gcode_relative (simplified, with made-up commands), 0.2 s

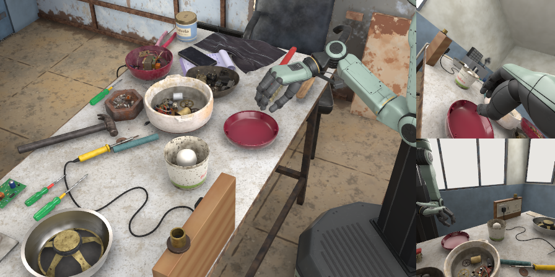R 399 -196 130, 60 5 -80, 80 8 60, 26, tips 20 31 149, 30 77 150, 8 77 150, -13 48 80. Camera 922 969 1104, -20 -73 -66, -96 29 -2

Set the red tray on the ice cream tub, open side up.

G91 G1 X-31.7 Y-11.5 Z-18.8 A0.6 B-4.0 C-3.3 S20.4
M100 (thumb) 0.0 3.4 -0.4
M100 (index) 0.0 -1.7 -0.5
M100 (middle) 0.0 -1.8 -0.5
